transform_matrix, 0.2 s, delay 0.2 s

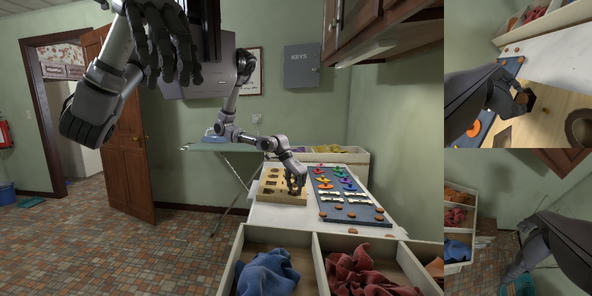R 486 -386 488, 0 0 -100, 100 0 0, 96, tips 15 -12 123, 26 105 124, 5 106 125, -16 106 122, -40 102 103. L 291 268 48, 3 0 -100, -100 9 -3, 14, tips 14 -26 124, 22 -65 126, 5 -44 68, -11 -41 61, -27 -39 55. Base. Camera 797 -548 460, -75 62 -22, 64 76 -5
right matrix: -0.001 1.000 0.001 0.486 1.000 0.001 0.000 -0.386 0.000 0.001 -1.000 0.488; gripper: 0.096; thumb: 0.015 -0.012 0.123; index: 0.026 0.105 0.124; middle: 0.005 0.106 0.125; ring: -0.016 0.106 0.122; little: -0.040 0.102 0.103
left matrix: -0.089 -0.996 0.026 0.291 -0.996 0.089 0.001 0.268 -0.004 -0.026 -1.000 0.048; gripper: 0.014; thumb: 0.014 -0.026 0.124; index: 0.022 -0.065 0.126; middle: 0.005 -0.044 0.068; ring: -0.011 -0.041 0.061; little: -0.027 -0.039 0.055
base: 0.000 0.000 0.000

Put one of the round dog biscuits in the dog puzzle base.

left matrix: -0.089 -0.996 0.027 0.291 -0.996 0.089 0.002 0.267 -0.004 -0.027 -1.000 0.050; gripper: 0.019; thumb: 0.014 -0.020 0.124; index: 0.022 -0.071 0.126; ring: -0.011 -0.041 0.060; little: -0.027 -0.039 0.054
